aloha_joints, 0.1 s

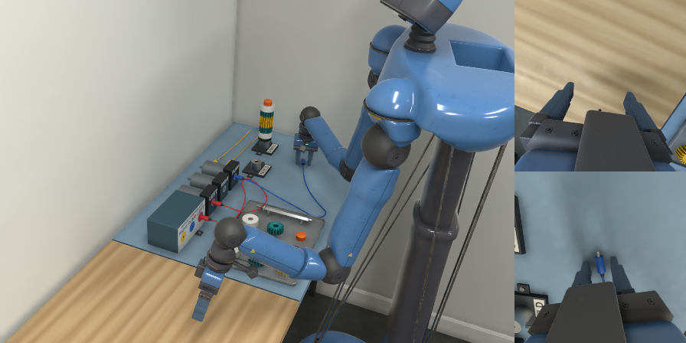R joints 53 6 100 -5 -97 28, 323 -567 865, 3 -17 -98, -99 -14 -1, 36. L joints 27 7 117 0 -109 -27, 459 406 966, 23 12 -97, 1 -99 -12, 94. Torso joints 726. Base. Camera 181 1439 2012, 14 -84 -52, -98 -20 7
[0.465, 0.126, 2.036, -0.002, -1.901, -0.465, 1.00, 0.925, 0.108, 1.741, -0.081, -1.689, 0.491, 0.39, 0.726, 0.000, 0.000, 0.000]

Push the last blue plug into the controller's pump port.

[0.465, 0.126, 2.037, -0.002, -1.901, -0.465, 1.00, 0.925, 0.108, 1.741, -0.081, -1.690, 0.491, 0.03, 0.726, 0.000, 0.000, 0.000]
